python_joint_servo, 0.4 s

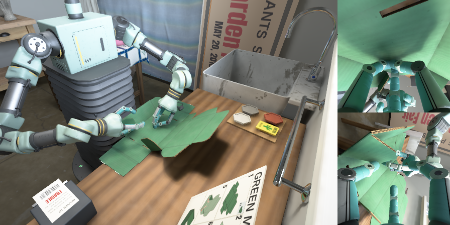R joints 31 49 -41 113 -90 59 128, 438 -86 847, 12 92 -38, 32 32 89, 66, tips 0 -41 147, 35 20 147, -35 21 147. L joints 55 26 -60 93 -122 94 39, 474 7 781, -15 -58 -80, 96 12 -26, 0, tips 0 -2 140, -1 -11 145, -10 -2 149. Torso joints 283. Base. Camera 931 -494 1362, -49 63 -60, 79 61 0
right.servo_j([0.545, 0.848, -0.713, 1.964, -1.574, 1.021, 2.231])
right.gripper.move(0.066)
right.move_thumb(0.000, -0.041, 0.147)
right.move_index(0.035, 0.020, 0.147)
right.move_middle(-0.035, 0.021, 0.147)
left.servo_j([0.966, 0.455, -1.047, 1.620, -2.122, 1.636, 0.682])
left.gripper.move(0.000)
left.move_thumb(0.000, -0.002, 0.140)
left.move_index(-0.001, -0.011, 0.145)
left.move_middle(-0.010, -0.002, 0.149)
torso.move(0.283)
base.move(0.000, 0.000, 0.000)

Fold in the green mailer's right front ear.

right.servo_j([0.571, 0.834, -0.749, 1.973, -1.614, 1.032, 2.257])
right.move_index(0.036, 0.021, 0.147)
right.move_middle(-0.036, 0.021, 0.147)
left.servo_j([0.946, 0.451, -1.061, 1.613, -2.133, 1.628, 0.680])
left.move_thumb(0.000, 0.000, 0.142)
left.move_index(-0.005, 0.003, 0.140)
left.move_middle(0.007, 0.004, 0.139)
